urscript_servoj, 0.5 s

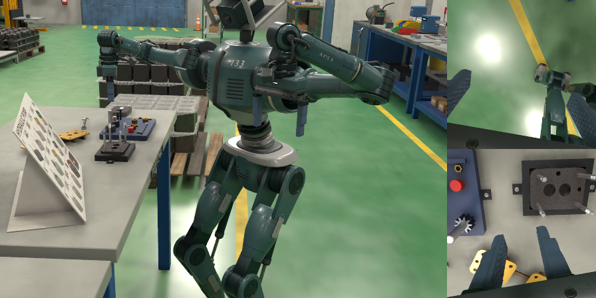R joints 117 94 -99 124 -80 106 -116, 307 -402 196, 0 2 -100, 54 84 1, 35. L joints 149 80 -121 104 106 -114 31, 351 438 293, 0 1 -100, 12 -99 -1, 110. Torso joints 395. Base. Camera 1214 1166 623, -65 -69 -33, -73 68 3
servoj([2.0483, 1.6335, -1.7240, 2.1626, -1.3986, 1.8436, -2.0164]) # right
rq_move(174) # right
servoj([2.5958, 1.3934, -2.1136, 1.8118, 1.8417, -1.9950, 0.5494]) # left
rq_move(0) # left
set_torso([0.395])
set_base([0.000, 0.000, 0.0000])

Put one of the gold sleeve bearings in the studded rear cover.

servoj([1.8273, 2.0653, -1.6335, 2.2190, -1.5525, 1.7661, -2.1636]) # right
servoj([2.5990, 1.3909, -2.1135, 1.8085, 1.8438, -1.9982, 0.5456]) # left
set_torso([0.393])
